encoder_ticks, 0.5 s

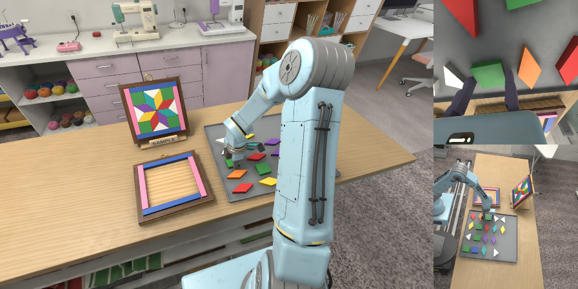R joints 27 34 25 121 -38 35 -81, 485 -57 887, 0 0 -100, -100 -2 0, 54. Torso joints 516. Base. Head -17 45. Camera 18 161 1507, 68 -21 -71, -29 -96 0
2351,2440,2330,3424,1620,2447,1130,54,516,0,0,2048,1854,2559

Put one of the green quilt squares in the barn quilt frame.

2349,2442,2326,3424,1620,2444,1137,43,516,0,0,2048,1854,2559
